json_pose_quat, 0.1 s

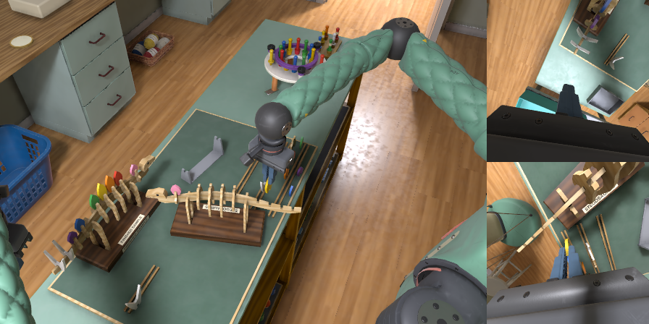R 594 87 178, 0 0 -100, 98 21 0, 5. L 724 695 273, 0 0 -100, -77 -63 0, 0. Camera 77 653 1069, 50 -46 -73, -67 -74 0
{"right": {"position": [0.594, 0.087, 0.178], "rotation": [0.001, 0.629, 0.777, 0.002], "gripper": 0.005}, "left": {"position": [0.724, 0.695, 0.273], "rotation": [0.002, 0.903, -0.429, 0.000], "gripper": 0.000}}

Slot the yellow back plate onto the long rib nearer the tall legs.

{"right": {"position": [0.600, 0.102, 0.204], "rotation": [0.001, 0.679, 0.734, 0.002], "gripper": 0.000}}
